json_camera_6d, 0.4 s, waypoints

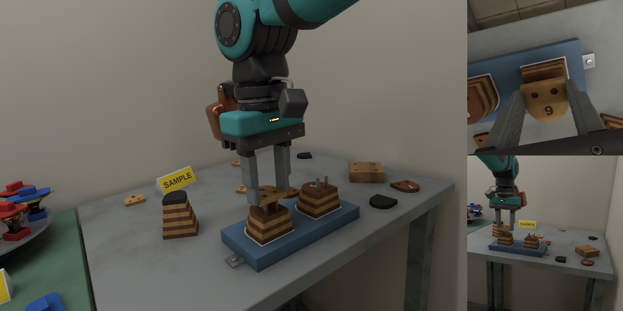R 51 51 413, 11 95 28, -84 24 -48, 44. Camera 263, -11 -95 -28
{"arm": {"position": [0.051, 0.051, 0.413], "rotation": [0.525, 0.184, -0.831, -0.844, 0.236, -0.481], "gripper": 0.044}}

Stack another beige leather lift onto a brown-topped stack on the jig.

{"arm": {"position": [0.052, 0.068, 0.418], "rotation": [0.525, 0.185, -0.831, -0.844, 0.236, -0.482], "gripper": 0.033}}
